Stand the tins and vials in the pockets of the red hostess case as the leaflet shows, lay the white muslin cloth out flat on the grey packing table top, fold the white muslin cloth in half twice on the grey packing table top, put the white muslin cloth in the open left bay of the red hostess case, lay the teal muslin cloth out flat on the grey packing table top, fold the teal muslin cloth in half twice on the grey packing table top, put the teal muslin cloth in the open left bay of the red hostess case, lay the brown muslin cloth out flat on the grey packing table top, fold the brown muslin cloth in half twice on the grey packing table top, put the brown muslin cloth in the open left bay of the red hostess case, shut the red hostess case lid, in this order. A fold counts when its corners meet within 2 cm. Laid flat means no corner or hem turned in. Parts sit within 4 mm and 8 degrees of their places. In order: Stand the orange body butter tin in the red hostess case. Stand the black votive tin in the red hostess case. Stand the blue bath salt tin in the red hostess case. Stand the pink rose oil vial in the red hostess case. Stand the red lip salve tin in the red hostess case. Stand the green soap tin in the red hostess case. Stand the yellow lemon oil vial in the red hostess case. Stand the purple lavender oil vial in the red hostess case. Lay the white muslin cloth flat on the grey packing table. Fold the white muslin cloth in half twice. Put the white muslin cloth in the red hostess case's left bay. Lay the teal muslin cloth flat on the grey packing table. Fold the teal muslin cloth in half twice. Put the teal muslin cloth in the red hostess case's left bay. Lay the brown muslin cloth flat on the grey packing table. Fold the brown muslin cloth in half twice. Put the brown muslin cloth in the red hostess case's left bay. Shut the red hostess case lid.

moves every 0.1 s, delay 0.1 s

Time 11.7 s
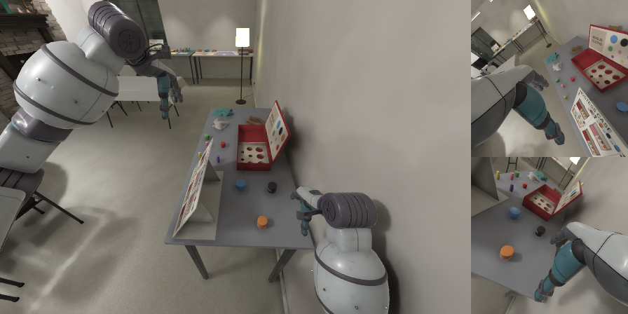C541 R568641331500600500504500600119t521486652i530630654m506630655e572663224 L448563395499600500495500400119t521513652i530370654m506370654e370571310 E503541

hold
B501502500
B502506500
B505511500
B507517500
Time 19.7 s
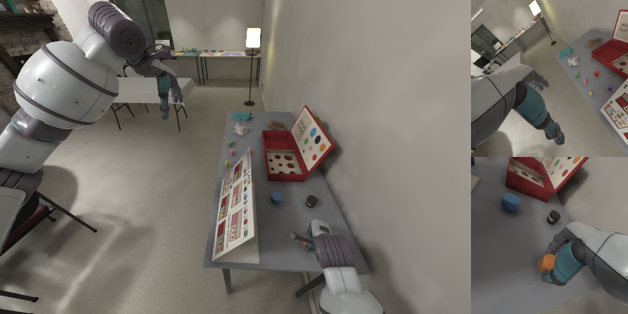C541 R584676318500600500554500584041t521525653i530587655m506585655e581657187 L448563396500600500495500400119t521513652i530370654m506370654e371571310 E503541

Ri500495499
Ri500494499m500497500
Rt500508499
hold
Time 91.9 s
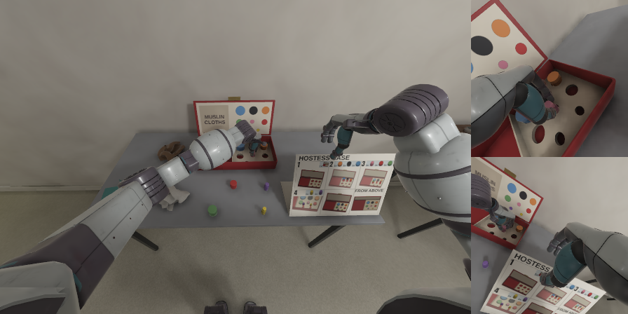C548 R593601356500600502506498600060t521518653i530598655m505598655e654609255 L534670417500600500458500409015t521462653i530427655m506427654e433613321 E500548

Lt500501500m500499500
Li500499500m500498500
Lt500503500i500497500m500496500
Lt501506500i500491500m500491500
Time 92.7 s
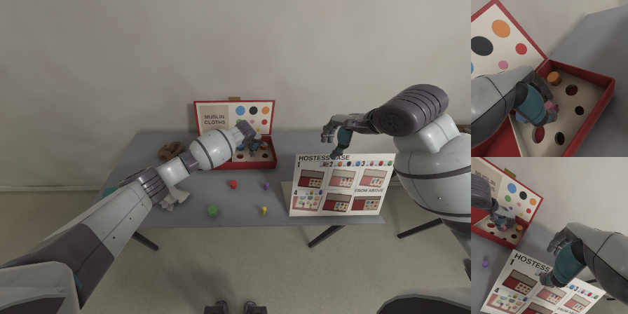C548 R593601356500600502506498600060t521518653i530598655m505598655e654609256 L534669417500600501458500409031t521469653i530417655m506417654e433613321 E500548

L500500500
L500494501
L500486501m500498502
L500481501m500502501
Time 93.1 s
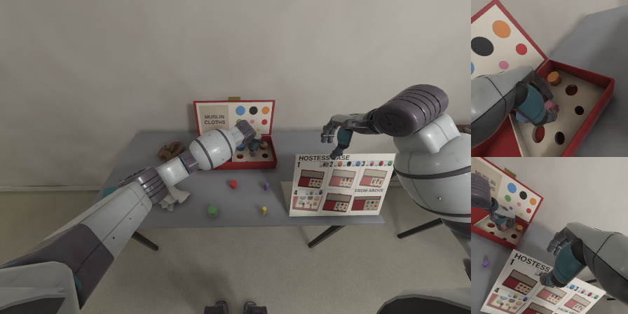C548 R593602356500600502506498600060t521518653i530598655m505598655e654609255 L534669416500600500458500409033t521468653i530417655m506412654e432613321 E500548

L500481500m500505500e496491505
L500481499e496491506
L500482500
L500490500
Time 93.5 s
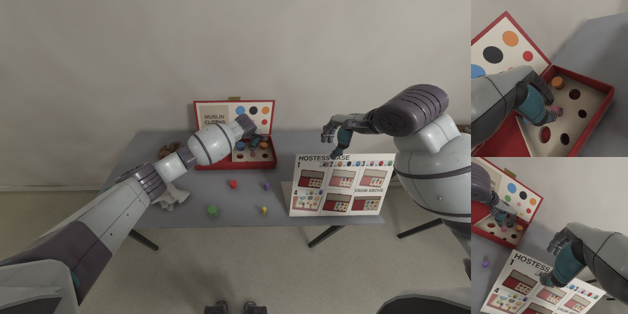C548 R593601356500600502506498600060t521518653i530598655m505598655e654609256 L534660416500600501458501409031t521468653i530417655m506415655e431610323 E500548

Lm500501500
hold
hold
L497497495t500503500i500497500m500497500
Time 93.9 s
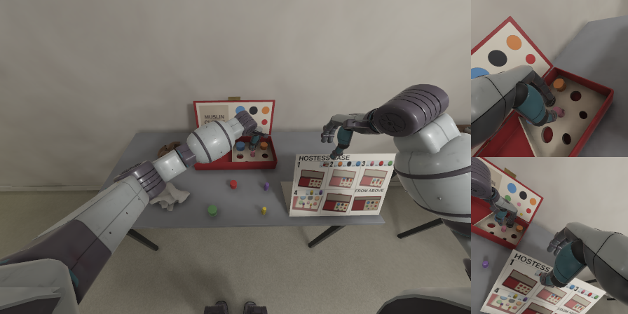C548 R593601356500600502506498600060t521518653i530598655m505598655e654609255 L534658416500600500458500409030t521468654i530417655m506417655e431609323 E500548

L494495489500499500500t500506500i500493500m500493500
L489493482500498500500t500509500i500490500m500490500
L486493475500498500500t500511500i500489500m500489500
L483495469500497500500t500510500i500490500m500490500
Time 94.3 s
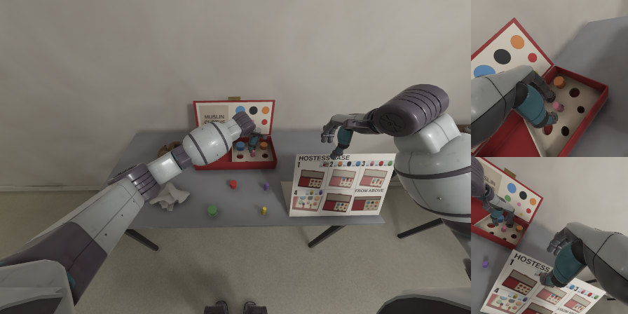C548 R593601356500600502506498600060t521518653i530598655m505598655e654609255 L531655411500600501460501408046t521475654i530409655m506408655e426610322 E500548

L480498465499496500500m500494500e472507484
L479500462499496500500e471507483
L479500463499496501500
L479502462499496501500
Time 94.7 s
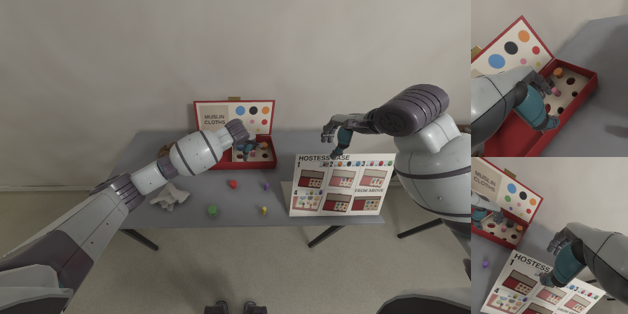C548 R593601356500600502506498600060t521518653i530598655m505598655e654609255 L524654398501600501464501407061t521482654i530401655m506401655e414613315 E500548

L479500463499496500500
L479501462499496500500
L480503463499497501500e476504480
L481509465499497501500e477504480
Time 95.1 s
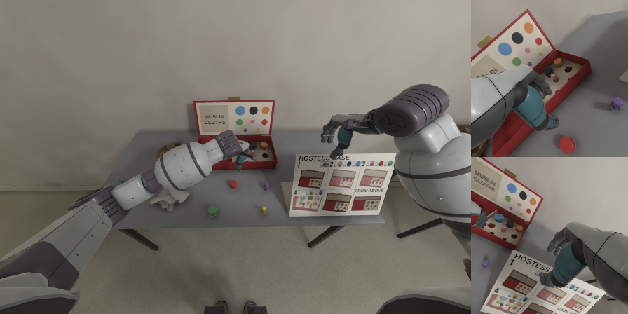C548 R593601356500600502506498600060t521518653i530598655m505598655e654609255 L514654379501600501471501404062t521483654i530401655m506401655e403617305 E500548

L482516468499497501500e480506479
L486522475
L490521483
L494517489499499500500
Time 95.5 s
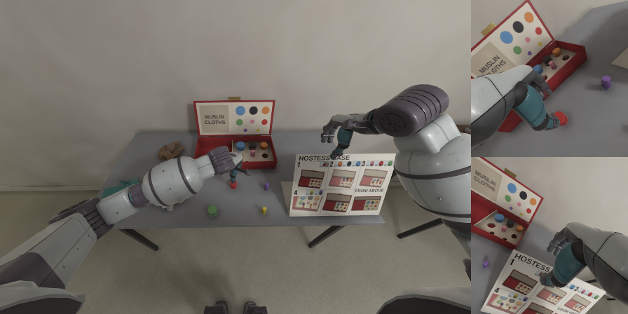C548 R593601356500600502506498600060t521518653i530598655m505598655e654609255 L507661367500600501473501404062t521483654i530401655m506401655e394620296 E500548

L496513492
L498506496
L499502499
hold
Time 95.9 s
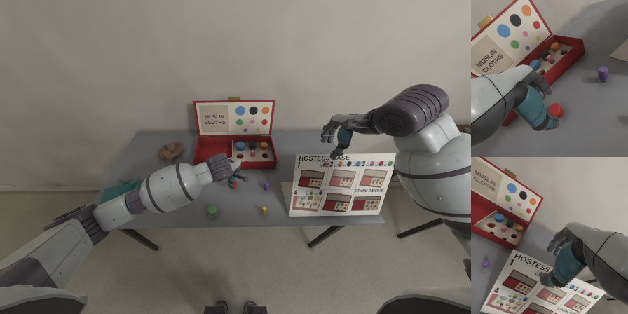C548 R593601356500600502506498600060t521518653i530598655m505598655e654609255 L505665364500600500474500403062t521483654i530401655m506401655e392622292 E500548

hold
L500502500t500496500i500504500m500504500
L500504500i500501500m500501500
L500508500t500492499i500503499m500502499
L500510500t500498500i500503500m500502500
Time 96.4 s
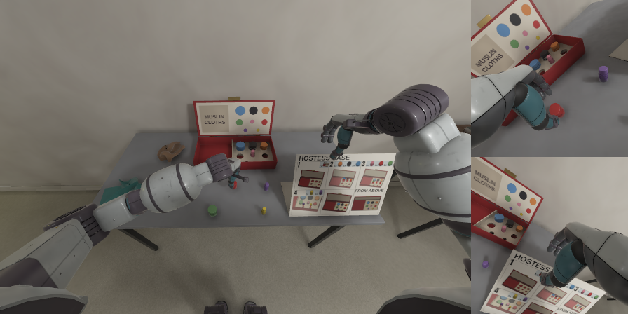C548 R593601356500600502506498600060t521518653i530598655m505598655e654609255 L505666364500600500474500403057t521480654i530403655m506403655e392622292 E500548

L500513500t500499500i500502500m500502500
L500514499t500496500i500504500m500503500
L500513499t500501500i500501500m500501500
L500510500501500500500
